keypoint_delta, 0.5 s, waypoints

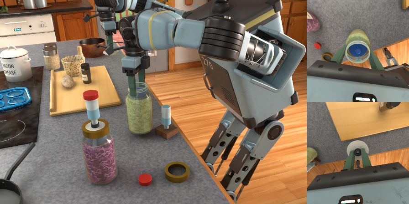R -199 363 1232, 0 100 1, -30 -1 95, 21. L -68 409 904, 0 100 0, 36 -1 93, 65. Base. Camera 592, -2 46 89, 100 3 0

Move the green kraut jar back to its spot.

R500501501494500519507501479 L442491596527501467471500533 B500500500
